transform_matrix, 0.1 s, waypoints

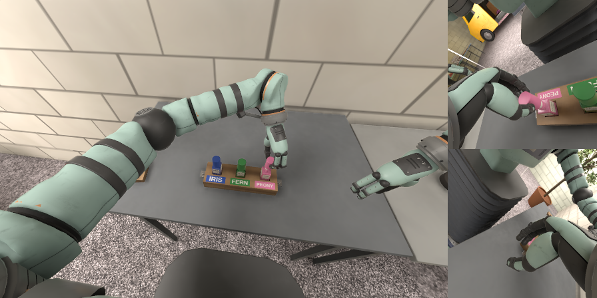R 327 -290 172, 0 1 -100, -25 97 1, 34, tips 12 16 105, 20 62 105, 5 63 105. L 417 -83 128, 0 0 -100, 88 48 0, 18, tips 13 -25 104, 20 -55 105, 4 -55 104. Base. Head 8 45. Camera 131 9 525, 61 10 -78, 14 -99 -2
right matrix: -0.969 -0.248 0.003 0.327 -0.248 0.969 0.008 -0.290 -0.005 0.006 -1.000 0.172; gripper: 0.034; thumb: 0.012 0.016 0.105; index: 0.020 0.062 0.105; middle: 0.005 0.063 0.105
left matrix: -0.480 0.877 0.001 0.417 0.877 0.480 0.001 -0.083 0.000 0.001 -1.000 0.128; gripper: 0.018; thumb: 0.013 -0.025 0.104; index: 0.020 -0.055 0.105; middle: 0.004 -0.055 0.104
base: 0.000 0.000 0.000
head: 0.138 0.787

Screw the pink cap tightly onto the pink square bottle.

right matrix: -0.969 -0.248 0.003 0.328 -0.248 0.969 0.007 -0.289 -0.005 0.006 -1.000 0.172; gripper: 0.033; middle: 0.005 0.062 0.105
left matrix: -0.480 0.877 0.002 0.417 0.877 0.480 0.001 -0.083 0.000 0.002 -1.000 0.108; gripper: 0.004; thumb: 0.014 -0.042 0.098; index: 0.019 -0.048 0.102; middle: 0.005 -0.047 0.102
head: 0.138 0.783
